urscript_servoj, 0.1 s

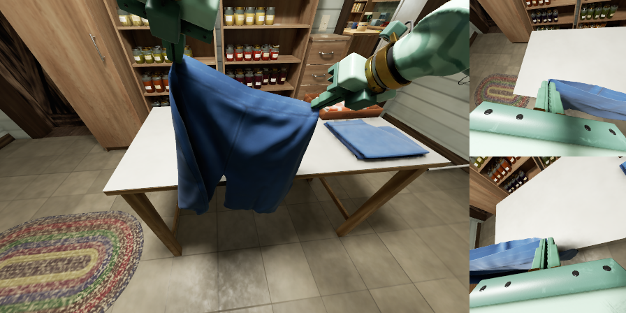R joints 120 67 -79 123 -123 86 42, 544 -245 271, 66 25 -71, 0 -94 -33, 3. L joints 141 14 -86 94 133 -136 -63, 539 64 382, 67 24 -71, 0 -94 -33, 3. Torso joints 218. Base. Head -6 43. Camera 203 -9 436, 73 -7 -68, -10 -100 0
servoj([2.0916, 1.1672, -1.3781, 2.1459, -2.1431, 1.4998, 0.7359]) # right
rq_move(248) # right
servoj([2.4634, 0.2511, -1.5007, 1.6447, 2.3189, -2.3733, -1.1007]) # left
rq_move(248) # left
set_torso([0.218])
set_base([0.000, 0.000, 0.0000])
set_head([-0.0997, 0.7490])

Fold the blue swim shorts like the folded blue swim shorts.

servoj([2.1141, 1.1234, -1.4433, 2.0740, -2.1616, 1.4869, 0.6945]) # right
rq_move(252) # right
servoj([2.3738, 0.2582, -1.4713, 1.6261, 2.2188, -2.3436, -1.1313]) # left
rq_move(255) # left
set_head([-0.0994, 0.7480])
